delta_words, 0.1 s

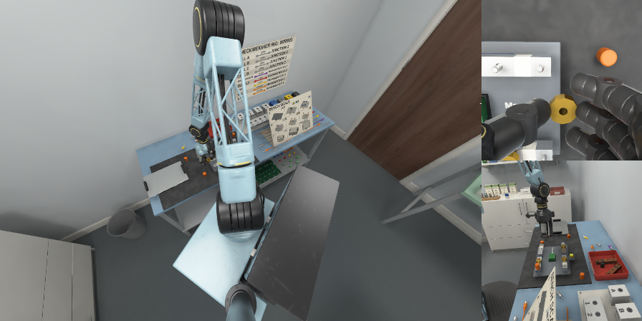R -211 856 613, 0 100 0, -88 0 -47, 23, tips 0 -23 176, 30 16 177, 0 24 179, -30 16 177. Base. Camera 968, 0 82 57, 100 0 0

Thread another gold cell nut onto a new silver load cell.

R right 14 away 2 ccw 27 close 15t500506498i500501500m500489497r500500500 B500500500
